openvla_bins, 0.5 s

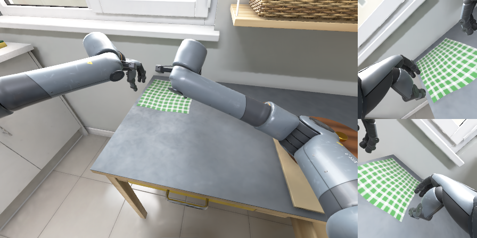R 31 -119 594, 2 63 78, 14 -77 62, 43, tips 17 17 123, 26 77 124, 6 77 124, -13 40 67. L -175 -153 627, 3 63 78, -27 76 -60, 44, tips 16 -17 123, 26 -77 125, 6 -77 124, -13 -40 67. Base. Head 0 45. Camera 1219, 0 -71 -71

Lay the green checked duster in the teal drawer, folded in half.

126 128 128 128 128 128 115 128 128 128 128 128 128 128 128 128 128 128 128 127 128 128 128 128 128 116 128 128 128 128 128 128 128 128 128 128 128 128 128 128 129 128 128
